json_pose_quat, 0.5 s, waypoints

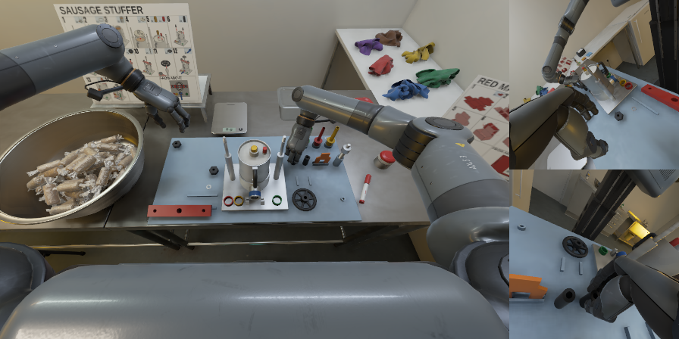R 541 -168 58, 0 1 -100, -87 49 0, 13, tips 17 31 123, 25 60 125, 6 61 124, -13 41 62. L 545 259 233, -1 0 -100, 16 99 0, 50, tips 17 -13 124, 27 -80 125, 6 -80 124, -13 -40 66. Base. Head 0 58. Camera 119 0 656, 52 0 -85, -1 -100 0
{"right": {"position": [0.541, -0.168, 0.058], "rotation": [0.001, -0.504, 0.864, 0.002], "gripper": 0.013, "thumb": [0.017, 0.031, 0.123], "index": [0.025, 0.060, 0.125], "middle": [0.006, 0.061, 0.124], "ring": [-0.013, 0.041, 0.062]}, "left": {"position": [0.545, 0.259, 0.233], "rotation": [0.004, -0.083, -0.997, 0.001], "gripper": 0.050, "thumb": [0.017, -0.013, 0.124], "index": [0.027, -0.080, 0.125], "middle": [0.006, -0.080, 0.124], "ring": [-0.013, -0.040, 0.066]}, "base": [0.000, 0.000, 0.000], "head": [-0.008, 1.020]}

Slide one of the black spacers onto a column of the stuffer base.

{"right": {"position": [0.543, -0.139, 0.125], "rotation": [-0.005, -0.506, 0.862, -0.001], "gripper": 0.001, "thumb": [0.019, 0.045, 0.119], "index": [0.024, 0.052, 0.122], "middle": [0.006, 0.054, 0.122], "ring": [-0.013, 0.042, 0.058]}, "left": {"position": [0.545, 0.258, 0.233], "middle": [0.006, -0.081, 0.124]}, "base": [0.000, 0.000, 0.001]}
